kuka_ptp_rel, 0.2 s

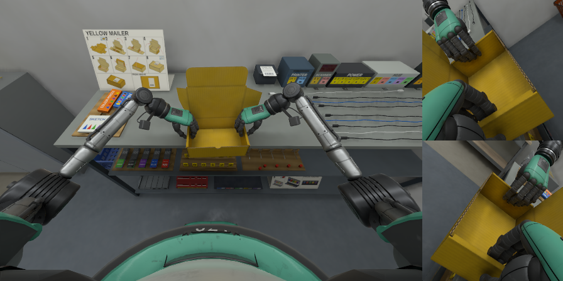R joints 34 31 -25 88 80 -87 -65, 474 -139 907, 0 11 -99, -1 99 11, 10, tips 15 33 125, 21 58 126, 3 58 126, -12 60 122, -27 62 109. L joints 37 34 -36 92 82 -77 -55, 467 93 902, -1 -11 -99, -7 99 -11, 14, tips 15 -32 124, 21 -62 125, 4 -60 125, -13 -61 122, -28 -62 109. Torso joints 313. Base. Head 0 50. Camera 102 0 1360, 59 0 -80, 0 -100 0

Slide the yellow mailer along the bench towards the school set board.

R: PTP_REL {A1 0.03, A2 -0.02, A3 -0.01, A4 -0.05, A5 -0.01, A6 0.00, A7 -0.02}
R: GRIP(0.0)
R: SET_thumb({thumb_x 0.1, thumb_y 3.0, thumb_z 0.0})
R: SET_index({index_x 0.0, index_y -2.0, index_z 0.1})
R: SET_middle({middle_x 0.5, middle_y -1.1, middle_z -0.3})
R: SET_ring({ring_x 0.0, ring_y -3.2, ring_z 0.1})
R: SET_little({little_x 0.0, little_y -3.3, little_z 0.0})
L: PTP_REL {A1 0.02, A2 -0.02, A3 0.00, A4 -0.05, A5 0.00, A6 -0.01, A7 -0.02}
L: GRIP(6.7)
L: SET_thumb({thumb_x 0.1, thumb_y -2.5, thumb_z 0.0})
L: SET_index({index_x 0.0, index_y 2.6, index_z 0.0})
L: SET_middle({middle_x 0.0, middle_y 0.2, middle_z -0.3})
L: SET_ring({ring_x 0.0, ring_y 1.7, ring_z 0.0})
L: SET_little({little_x 0.0, little_y 1.7, little_z 0.0})
